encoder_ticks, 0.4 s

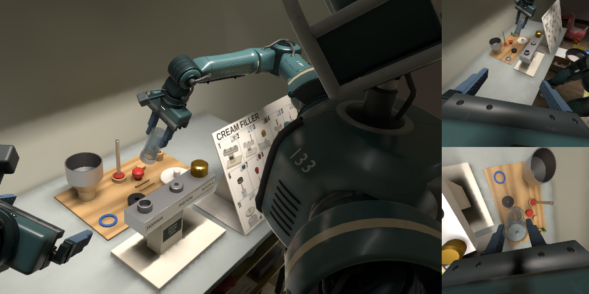R joints 83 81 -84 123 -109 80 -13, 422 -367 240, 32 -10 -94, 79 -53 33, 44. L joints 52 40 -26 103 -75 87 -55, 457 120 375, 1 -83 -56, -96 15 -24, 110. Torso joints 450. Base. Camera 209 496 761, 4 -85 -52, -99 -11 10
2991,2967,1090,3446,809,2954,1895,44,2642,2504,1751,3217,1193,3042,1424,110,450,0,0,2048

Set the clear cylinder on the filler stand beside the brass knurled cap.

3071,2928,1072,3478,920,3039,1762,40,2642,2504,1751,3217,1193,3042,1424,110,450,0,0,2048
